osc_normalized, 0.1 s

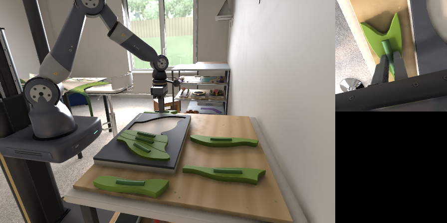R 436 262 40, 0 0 -100, 5 -100 0, 12. Base. Camera 678 -548 348, -24 90 -35, 97 24 -4

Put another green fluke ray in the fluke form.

[0.003, -0.001, 0.055, 0.000, 0.000, 0.000, 1.00, 0.000, 0.000, 0.000]
